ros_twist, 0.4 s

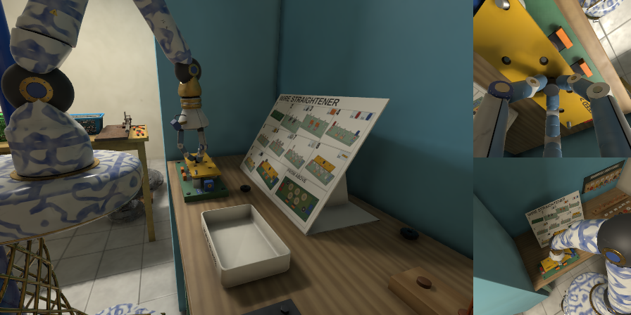R 386 94 78, 5 1 -100, -36 93 -1, 15, tips 0 -16 146, 12 8 146, -14 9 147. Base. Camera 285 -586 280, 31 90 -29, 95 -32 1

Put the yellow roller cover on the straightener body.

twist: {linear: {x: 0.001, y: 0.001, z: -0.016}, angular: {x: 0.00, y: 0.00, z: 0.00}}
gripper: {position: 0.000}
thumb: {thumb_x: 0.000, thumb_y: 0.000, thumb_z: 0.000}
index: {index_x: 0.000, index_y: 0.000, index_z: 0.000}
middle: {middle_x: 0.000, middle_y: 0.000, middle_z: 0.000}
cmd_vel: {linear: {x: 0.000, y: 0.000}, angular: {z: 0.000}}
